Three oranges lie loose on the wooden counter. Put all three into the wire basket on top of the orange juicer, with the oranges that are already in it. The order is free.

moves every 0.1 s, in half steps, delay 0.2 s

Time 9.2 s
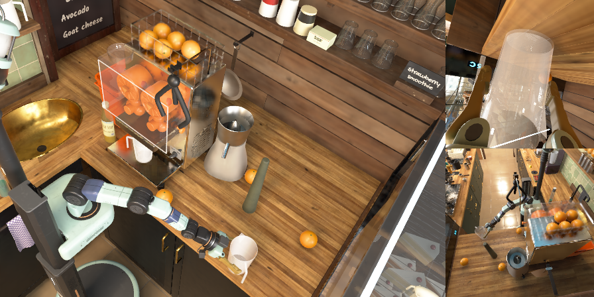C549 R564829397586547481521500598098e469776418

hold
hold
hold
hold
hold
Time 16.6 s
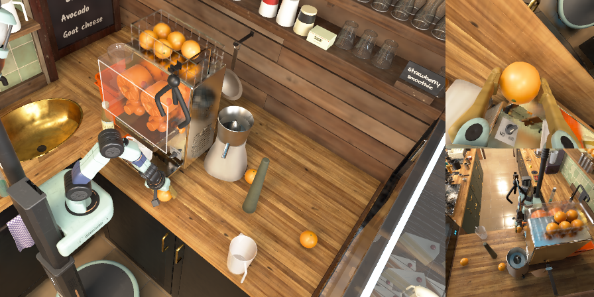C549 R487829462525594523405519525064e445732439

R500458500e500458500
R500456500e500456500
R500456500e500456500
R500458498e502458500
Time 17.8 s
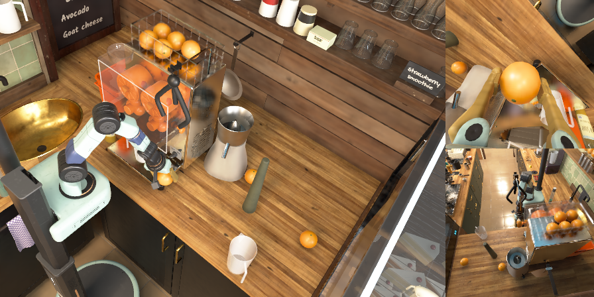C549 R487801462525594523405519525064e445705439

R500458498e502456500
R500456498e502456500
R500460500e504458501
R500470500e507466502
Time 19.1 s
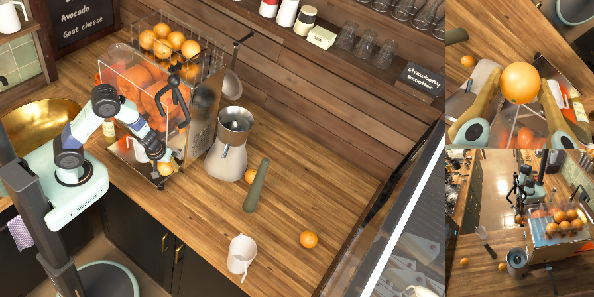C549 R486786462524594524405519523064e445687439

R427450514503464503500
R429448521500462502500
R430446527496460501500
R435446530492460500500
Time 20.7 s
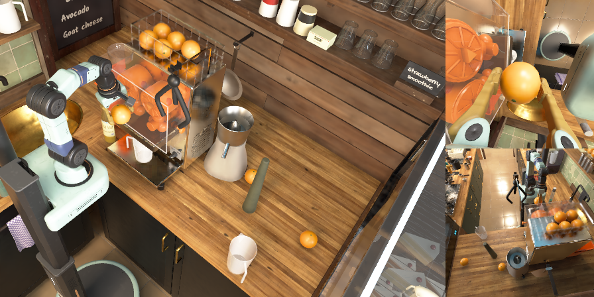C549 R445739478517598513431522430064e414679424

R514438505491468480500
R520440507491470480500
R526442512493470479500
R531444517494468477500
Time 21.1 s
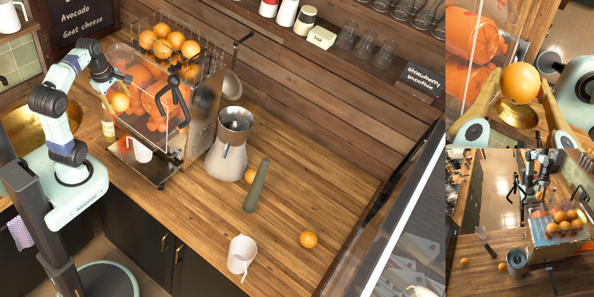C549 R446726479529595511453524415064e415679424

R536446522496468476500
R539446525496470476500
R542448529496470474500
R543450533498470474500
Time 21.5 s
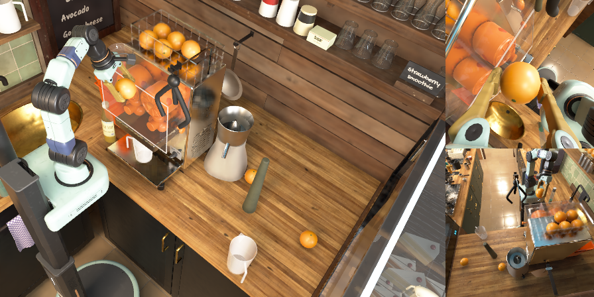C549 R452714482540590514477525406064e416678428

R544450537498472474500
R544448539498472474500
R542448539498472474500
R542450539497472472500
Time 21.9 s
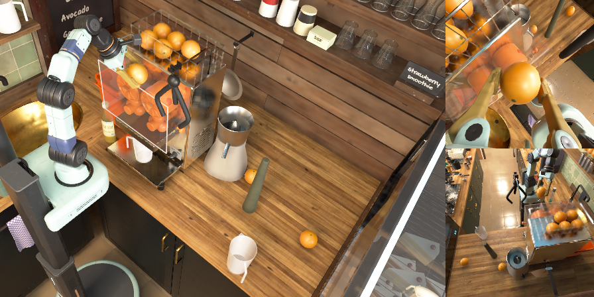C549 R461703489552583521502524403064e417679433

R540450540497472472500
R540450540497472472500
R539454542497472472500
R539456544497474470500
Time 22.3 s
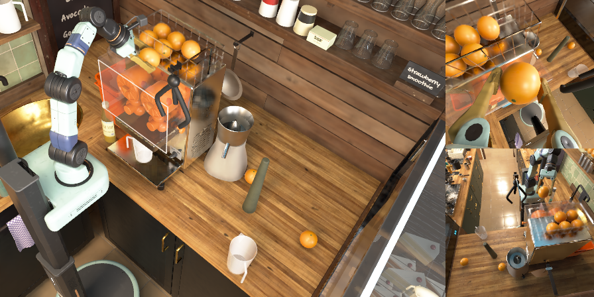C549 R470693497561573531526518405064e420680440

R540460548499474469500
R541466552499474469500
R542474556497474470500
R541482560495476470500
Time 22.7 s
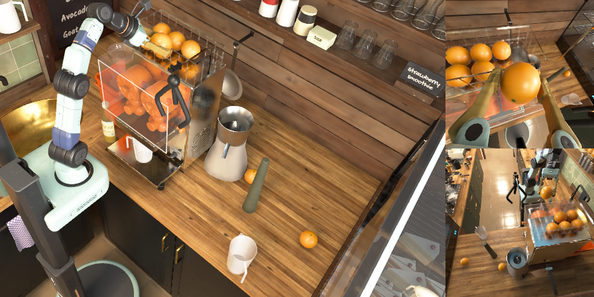C549 R478684507568560542547508412064e423682446

R541492558495478472500
R536500555496480476500
R529506544496484483500
R521508534497488486500
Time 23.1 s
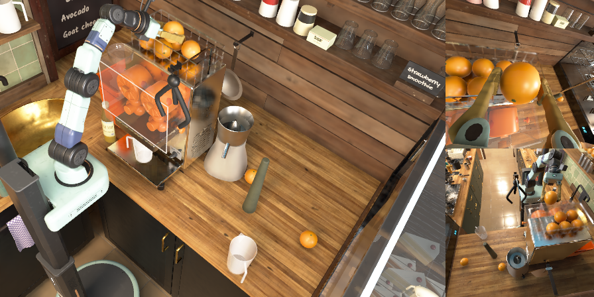C549 R487681519571548552562493422064e428685453

R511504518
R503500505
hold
hold
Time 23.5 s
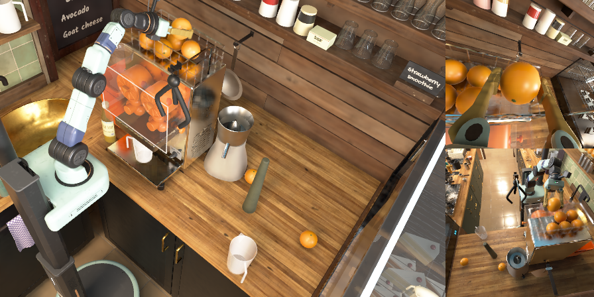C549 R492682526571542557567484428064e431688457

hold
hold
R500518502498500507500
R501538504495498512500
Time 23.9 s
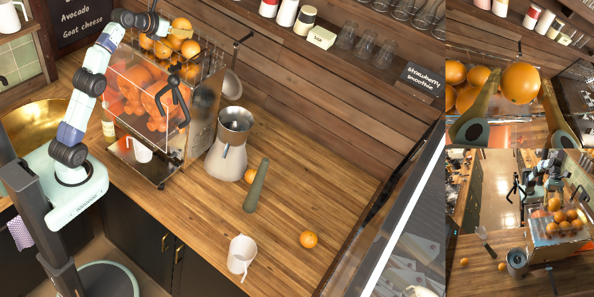C549 R492682526571542557567485428064e431688457

R502554508492498518500
R502562508491498521500
R502560508491498521500
R499550506492498518500
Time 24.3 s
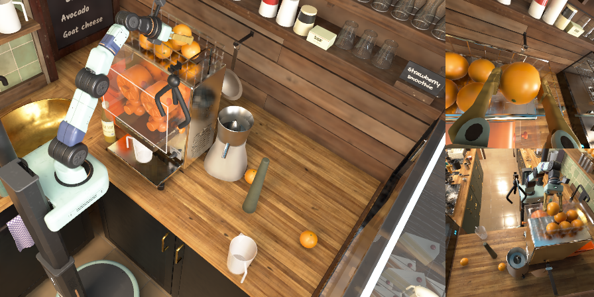C549 R492690527566551556569489429064e433690458

R497536503495498514500
R496526501496498509514
R498514499499500506500
hold
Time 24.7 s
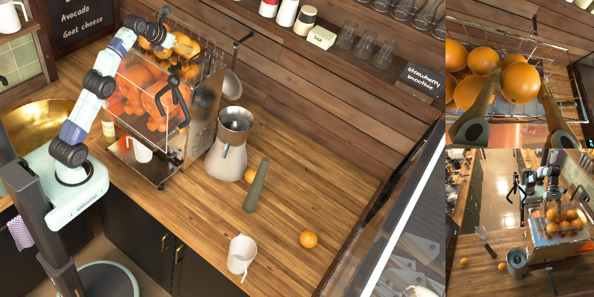C549 R492700529558561554571493430064e436694462

R500500498500500500500
hold
hold
R494478493503500497500
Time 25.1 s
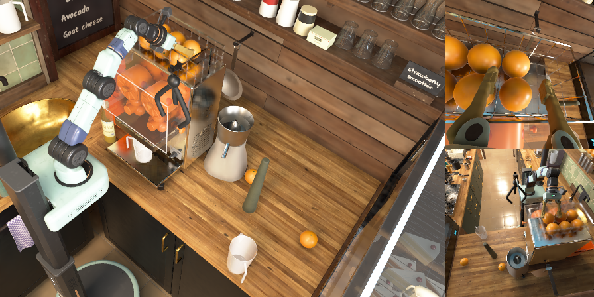C549 R492702529557562554572494430078e436694462

R488454486507500494500
R482436476510502491500
R478432468515508492500
R477448466517516502500
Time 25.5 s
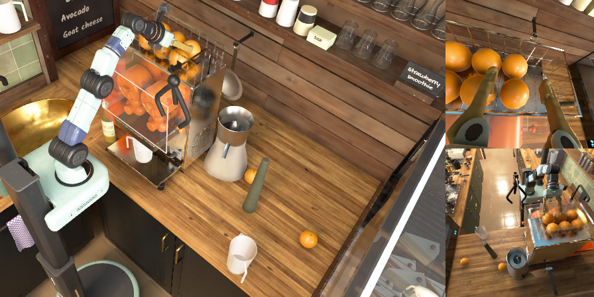C549 R491695527559559555571495430078e435692460

R478468470518522514468
R479482474519526518500
R480488476519528520500
R476496477517528520500
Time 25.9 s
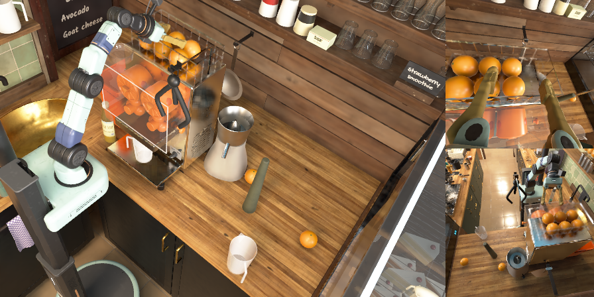C549 R486685520564554555562506422078e430686454

R473500476515526521500
R470506478515526521500
R469512481516528523500
R465516484514528523500
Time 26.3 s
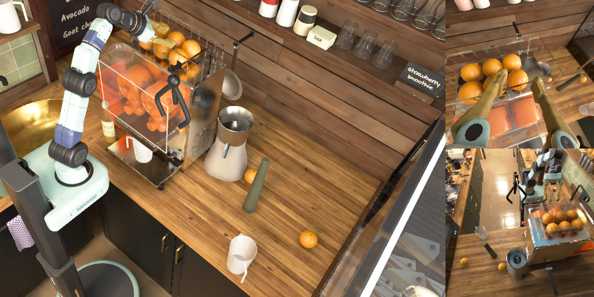C549 R481684516566557549543525413046e427684452

R464520486514526523500
R462524489514526523500
R460528487514528523500
R456530488513528521500
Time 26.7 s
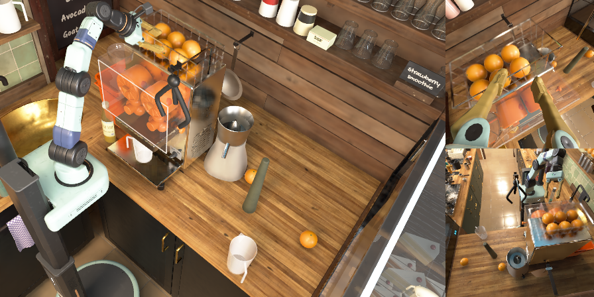C549 R473688512565563543520540411046e423683449

R456530488513528521500
R456532490513528521500
R456532490515528521500
R456530490515528521500
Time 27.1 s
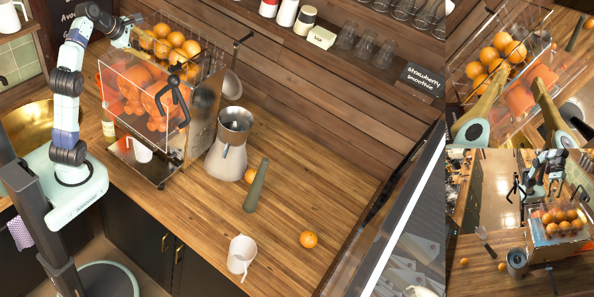C549 R464694510563569536495550414046e420681447

R454530490515528521500
R453530491515530521500
R453532491515530521500
R453530493515528521500
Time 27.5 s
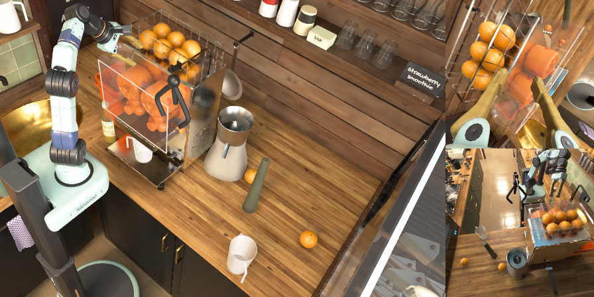C549 R454700508560573532470557424046e417681444

R455530492515528521500
R453530493517530519500
R453530493517530519500
R453528493517530519500
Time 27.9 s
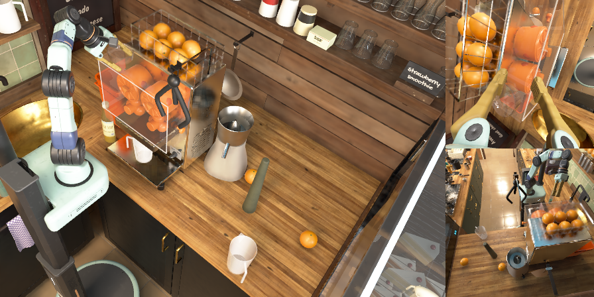C549 R444707507556578528447560439046e415680443

R453528495516530517500
R454530497516530517500
R454530499516530517500
R457530500516530517500
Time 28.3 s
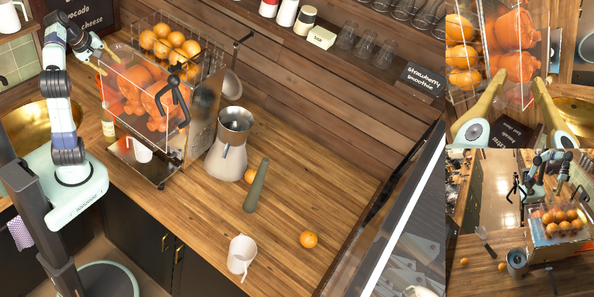C549 R434713505553581526429559461046e414680442

R457532502516530517500
R460534506518530516500
R463534507518530514500
R464534511518530514500
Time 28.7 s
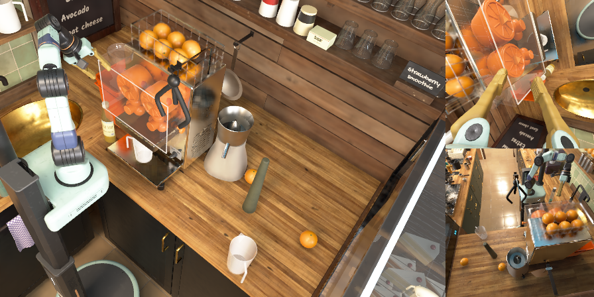C549 R425719506549583525417554485046e412680443

R464536515518532514500
R469538518518532514500
R472540521518530514500
R475544525518530514500
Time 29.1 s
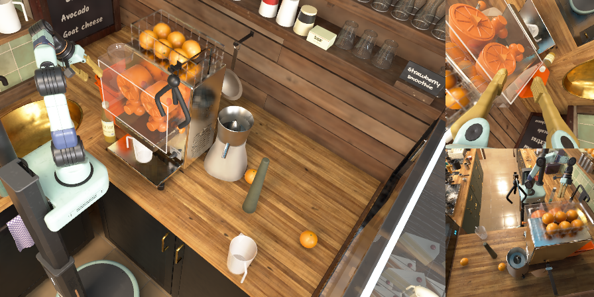C549 R417727508547584525412546512046e409681446

R478546526518532514500
R480546529517532512500
R481548531517532512500
R483550533517530512500
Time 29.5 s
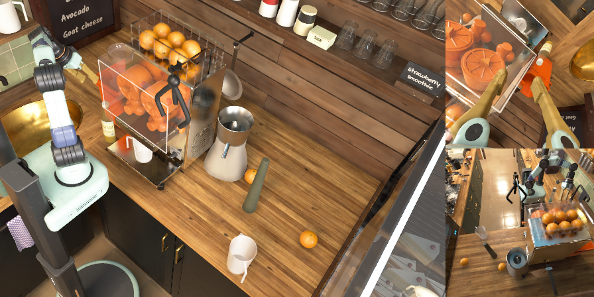C549 R412736513545586525414534537046e407684451

R483552533515532513500
R485554530515532513500
R482556529517532512500
R484556527515532511500
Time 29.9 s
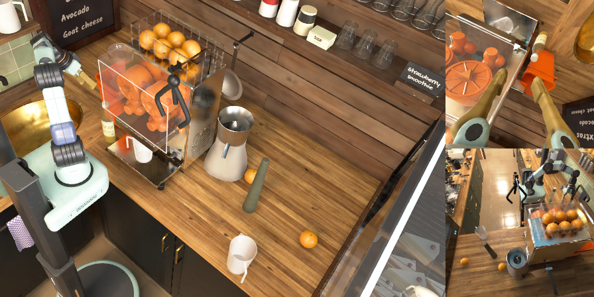C549 R408747520544586524423522560046e403689459

R485554524515534511500
R487554524514534509500
R491552523513534509500
R497550521513534509500
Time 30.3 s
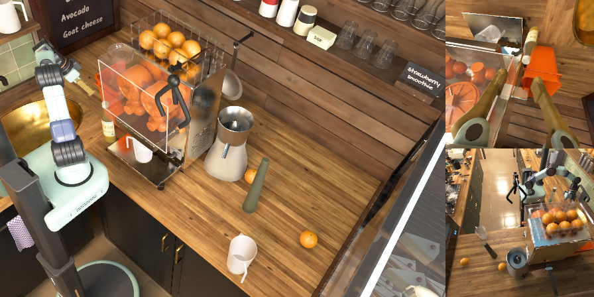C549 R405759526544587523439509579046e400696466

R503548520513534509500
R509544518511534510500
R515540519510534508500
R521538520510536508500
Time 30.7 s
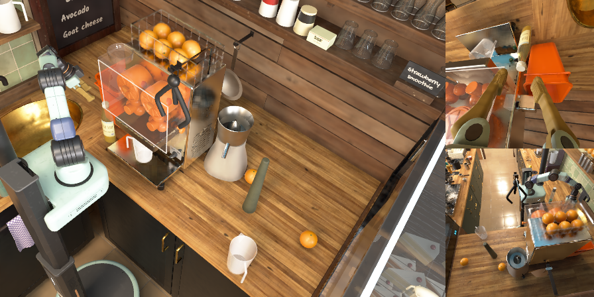C549 R405770530544588519461499592046e398705473

R523534519510534508500
R523530517510532506500
R522524515508528506500
R519518510507522504500
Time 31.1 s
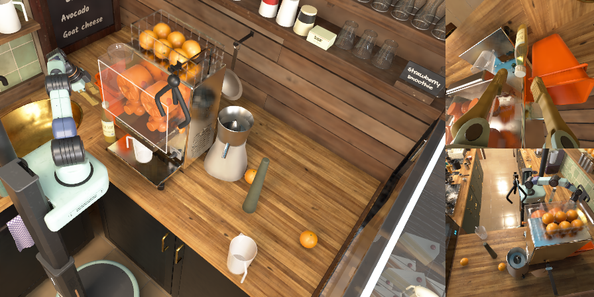C549 R409778534543589514486491599046e399714478

R512510507505514503500
R507504504502508501500
R502502501
hold
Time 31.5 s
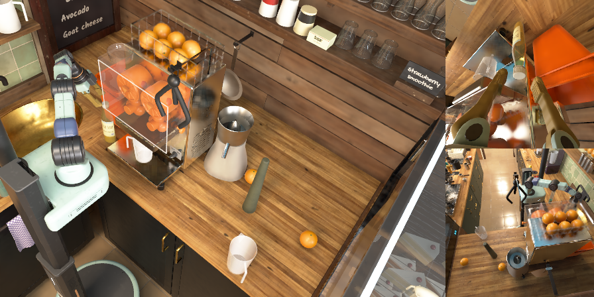C549 R412781536543590511501487599046e401722481

hold
R511520502
R521540503
R526546504
R522538505
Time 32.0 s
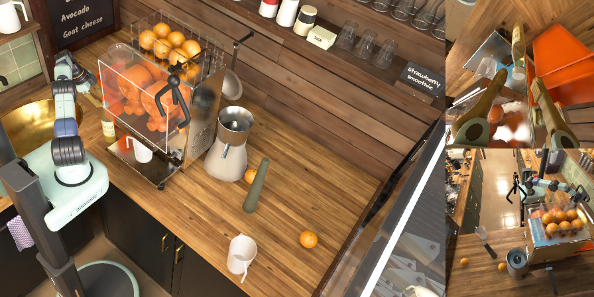C549 R413783537543590511502487599046e402723481

R515530504
R511518502
R506508501
R502502500
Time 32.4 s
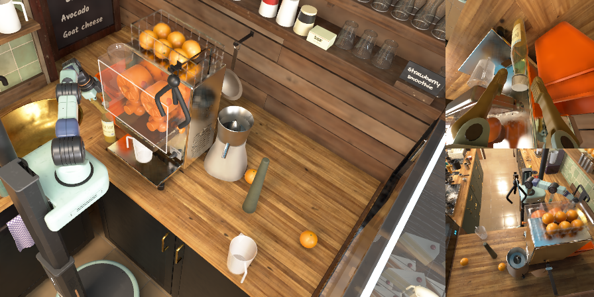C549 R418791538542590511502487599046e404727483

hold
R500500500500500500460
R500498500500500500460
R500500500500500500460
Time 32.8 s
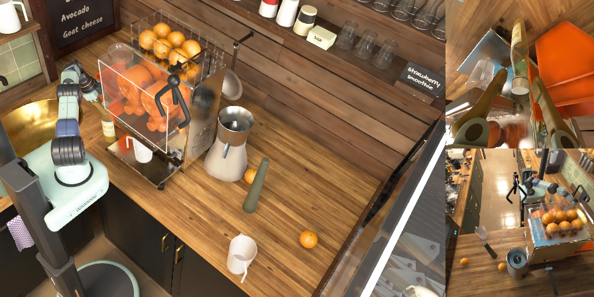C549 R418793538543590511502487599046e404727483

hold
R500500500500500500466
hold
hold
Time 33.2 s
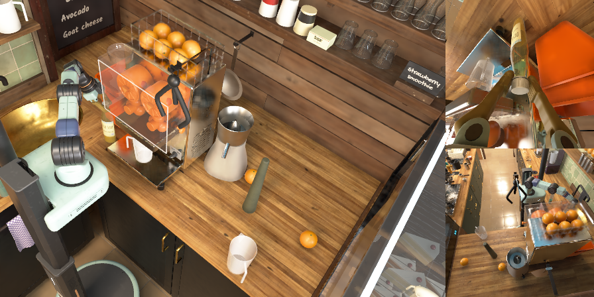C549 R418793538543590511502487599021e404728483

hold
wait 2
R482492492
R459482485500502502500
R438468474
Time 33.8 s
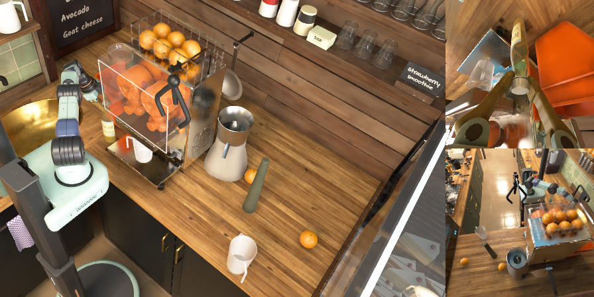C549 R418793538543590511502487599020e404728483

R430456466500504500500
R443446460
R464448461
R493482473500498500500
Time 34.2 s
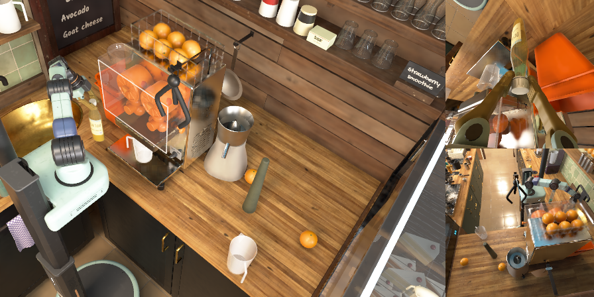C549 R405786532543590511503487599020e398721480

R513518485
R515538494500498500500
R506538499
R500524500498498500500
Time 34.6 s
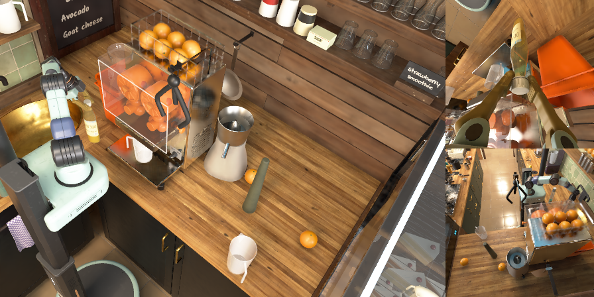C549 R404784527543590511502486599020e397713477

hold
hold
hold
hold
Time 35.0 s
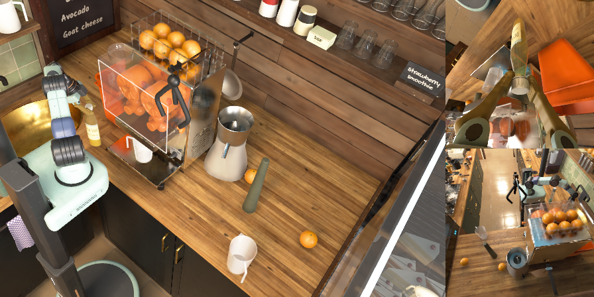C549 R404789528543590511501487599020e397715478

hold
R500500498
R500506498
R500508498
R501508498
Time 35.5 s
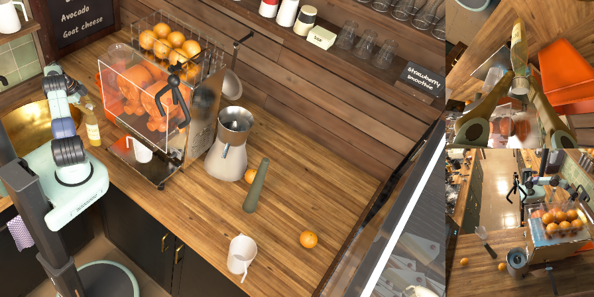C549 R404789528542590511501487599020e397715477

R501508498500502502500
R501508498
R500508500
R500508500
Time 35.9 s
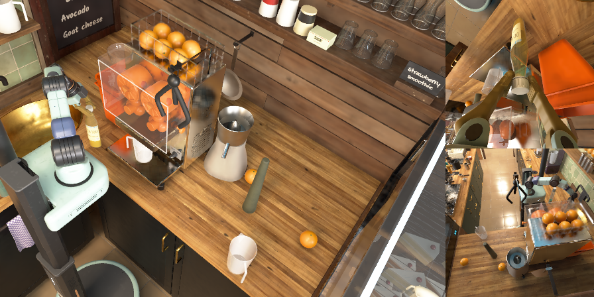C549 R404791527542590511502487599020e397716478

R500508498
R500498498
hold
hold
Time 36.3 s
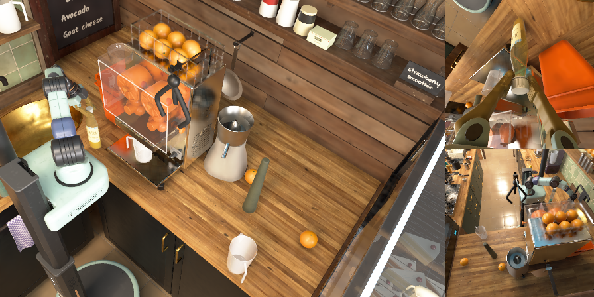C549 R404793527542590511502487599020e397718478

hold
hold
hold
R500498498500500500526
